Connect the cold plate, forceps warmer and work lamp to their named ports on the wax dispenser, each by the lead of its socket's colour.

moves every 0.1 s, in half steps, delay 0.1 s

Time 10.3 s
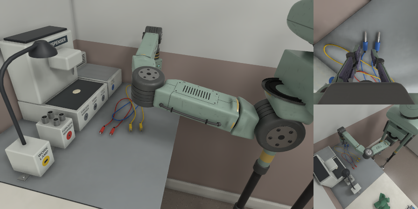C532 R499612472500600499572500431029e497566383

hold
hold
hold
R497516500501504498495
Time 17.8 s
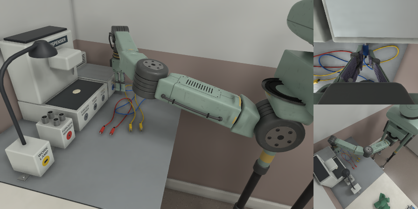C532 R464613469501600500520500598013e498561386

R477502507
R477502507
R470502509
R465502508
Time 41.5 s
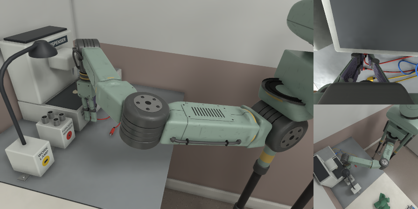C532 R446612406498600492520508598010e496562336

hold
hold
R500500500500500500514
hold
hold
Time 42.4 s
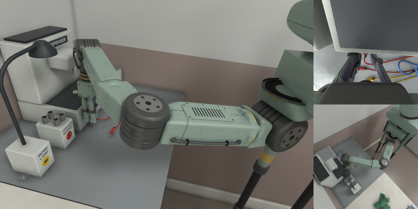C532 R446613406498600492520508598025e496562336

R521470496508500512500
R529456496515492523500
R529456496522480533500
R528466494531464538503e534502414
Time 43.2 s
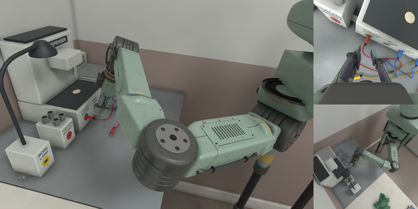C532 R456601404461591514478476595028e506562312

R523504488540414489500
R523510488535412479500
R522514489528414469500e490520512
R520520491517422460500
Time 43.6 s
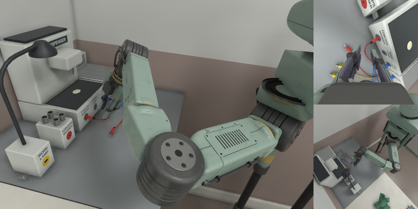C532 R461602402461591514428461557028e508565308

R519522490505436455500
R516522490499452458500
R513520493495468462500
R512522494491482470500e489486522
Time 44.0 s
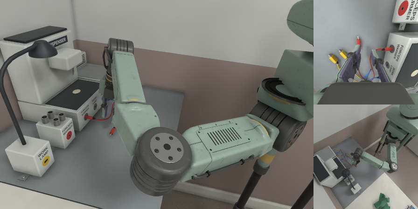C532 R465607400485599506403484519028e505567314

R511524496491492477500e493478518
R508520496494496485500e497482510
R504510498
hold
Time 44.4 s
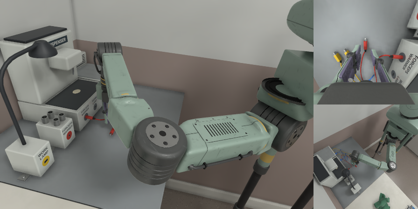C532 R467611399500600501401500513028e503565317

hold
R500518500500500500493
R502534501497500500500
R502540501
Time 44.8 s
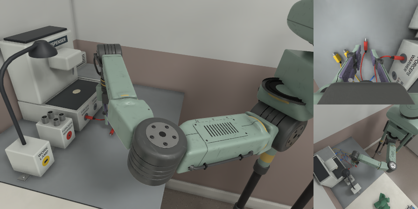C532 R467613399500600500401500513024e503565317

R500530500
R500520500
R500512500
R500508500
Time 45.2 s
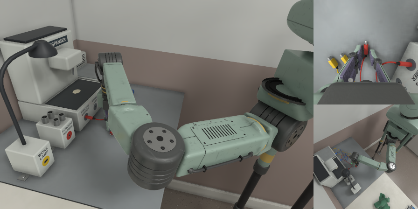C532 R467619399500600499401500513021e503568317

R500504500500500500479
hold
hold
hold
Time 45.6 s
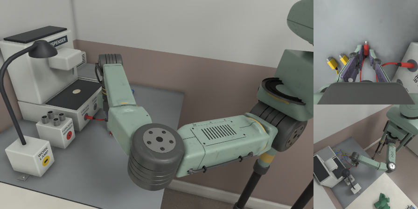C532 R467619399500600499401500513013e503568317

hold
hold
hold
hold
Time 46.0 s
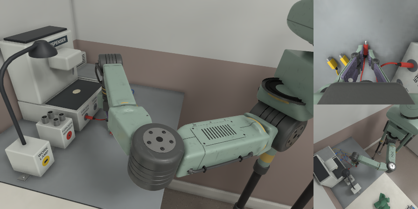C532 R467619399500600499401500513011e503568317

hold
hold
R495480496504500511500
R489462491505502522500
R484458485508510535500
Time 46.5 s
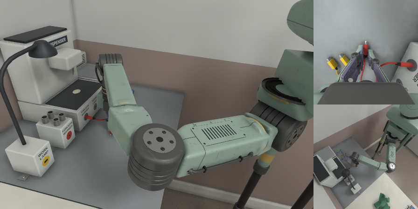C532 R466618399497600500401497513010e503568316

R480468481507522545500
R478472477504536552500
R477474474496548556500
R478476470484562549500
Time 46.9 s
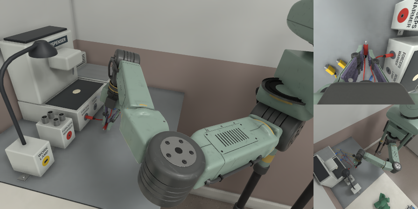C532 R463611395468595507409467526010e510564306

R477476465470574543500
R477480465459578528500
R477484465452582518500e531472474
R477490465453582503500e524480481
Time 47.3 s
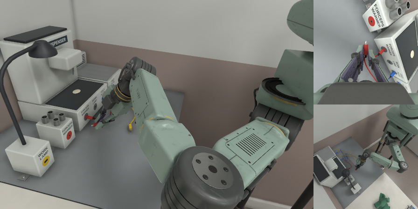C532 R458606389446583513446455571010e519561295

R475496464458582491500e514488489
R477504468469576478500
R479510472481568466500
R484514479492552462500
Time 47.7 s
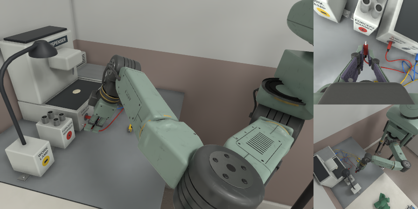C532 R453605382459590516495480598010e522558293

R484516482499540463500
R484520485502528466500
R483520489502520468500
R481522495503510474500
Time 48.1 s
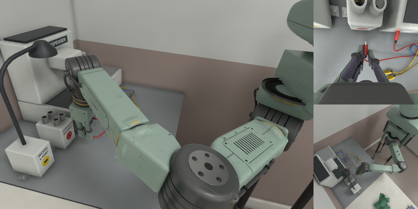C532 R450608377490597523520479596010e517562298

R480520499502504481500
R486514499500502490500
hold
hold
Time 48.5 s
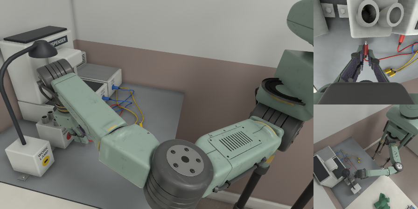C532 R446612377506597525522474594010e511566304

hold
hold
hold
hold
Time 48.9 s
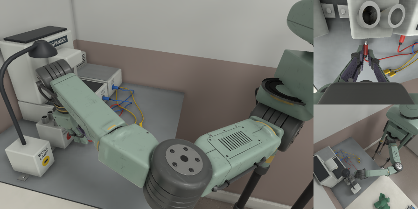C532 R446612377506597525522475594010e511566304

hold
hold
hold
R492500504501498498500
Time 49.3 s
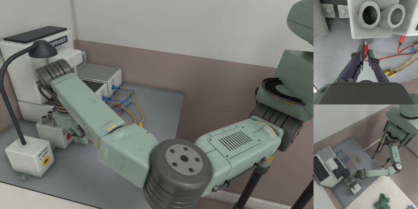C532 R446612377506597525522475594010e511566304

R483500505503496500500
R483502505
R486500501
R490500502
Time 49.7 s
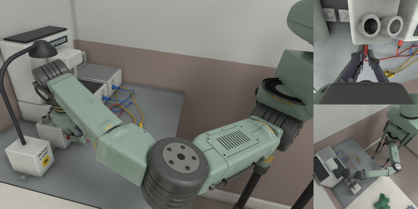C532 R443612377506596526520473594010e510566305

R490500502
R490500502
R490500502
R492500504
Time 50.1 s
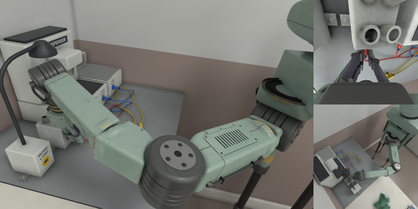C532 R442612378506596526520474594010e509566307

R492500504
R493500502
hold
hold
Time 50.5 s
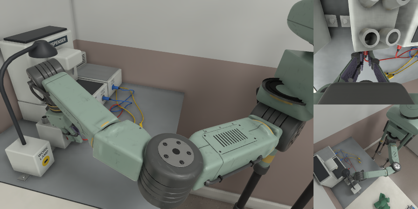C532 R441612378506596525520474594010e508566308

R489500504
R482500506
R477500507
R475500508
R482500506
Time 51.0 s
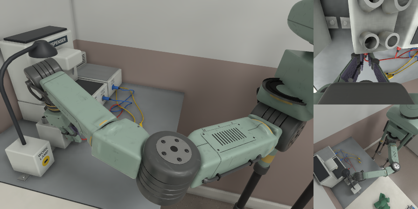C532 R440612378507596525520474594010e507566310

R483500505
R490500502
R496500502
R500500500
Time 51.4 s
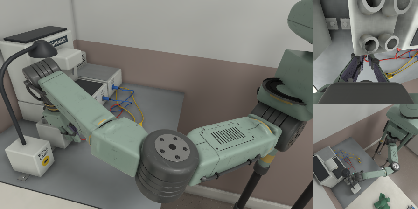C532 R439612378507597525520474594010e507566310

R502500501
hold
R502498501
hold
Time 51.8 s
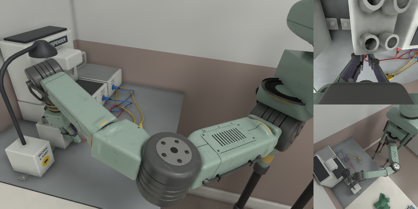C532 R440612378505596526520474594010e508566309

hold
R502498501500500500514
hold
hold
hold
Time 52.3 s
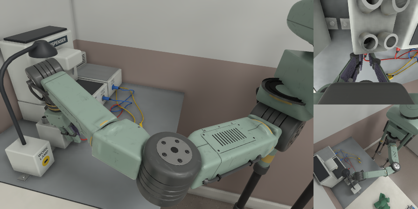C532 R440612378505596526520474594019e508566309

hold
hold
R507494498499500504500
R517480495499498514500
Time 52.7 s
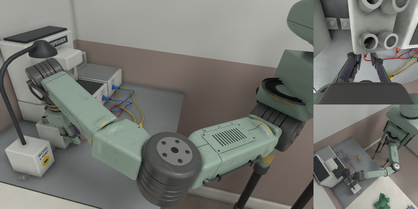C532 R440612378505597526520474594025e508566308

R525470497497492526500
R527472502497484536500
R528480510499476543505
R528484513503468544500
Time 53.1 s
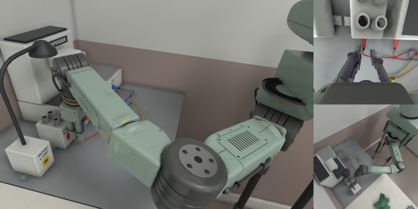C532 R445607378484596523517480597025e514562300

R530484514510458542500
R533486517515450538500e538488466
R540488520525440533500
R545488524538432523500
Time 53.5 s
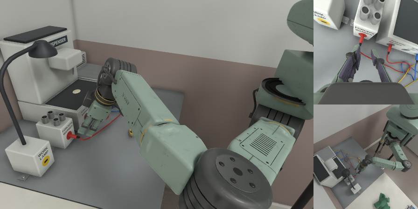C532 R451604381450585518493475597030e524558291

R548490526549426509500
R548492526556426494500
R548496526558428486500e481544508
R551500526558426480500
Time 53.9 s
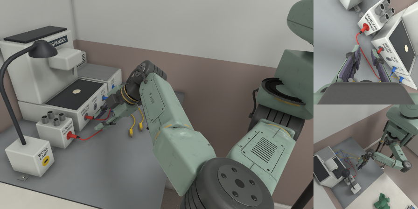C532 R461602387437576516451445568030e525561290

R550504528551426469500
R550508528543428457500
R547514528530434450500
R542516524519442446500
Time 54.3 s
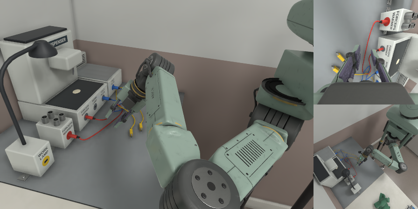C532 R471603392448585513416447514030e518567295

R536516522507454447500
R530516517499466450500
R527518517494474457500
R524518515493484464500e481476533
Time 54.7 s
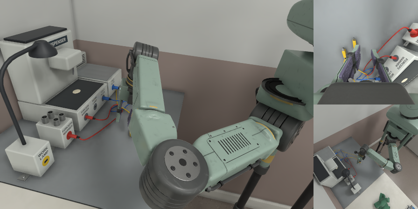C532 R479606396479598506403480483030e510567305

R521518512494492472500e488474524
R518518510495496478500e489490520
R514516509497498485500e490506515
R506508505498500493500e494502511
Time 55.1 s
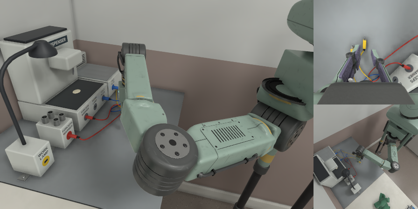C532 R483610399498600501402498478030e506564312

R503502500
hold
hold
hold
R506508499498502519490
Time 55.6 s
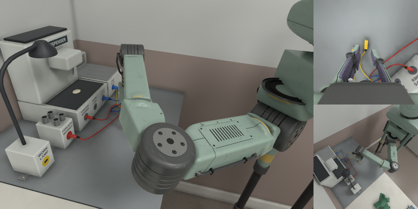C532 R483611399500600500402500478030e506564313

R513514500494504536500
R516516500492506545500
R516514500492506545500
R516516500491506546500
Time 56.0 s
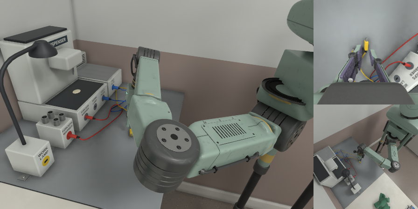C532 R485613399480598497404479481019e507561312

R514516499493504543500
R508518499496502527500
R501518498
R493510499
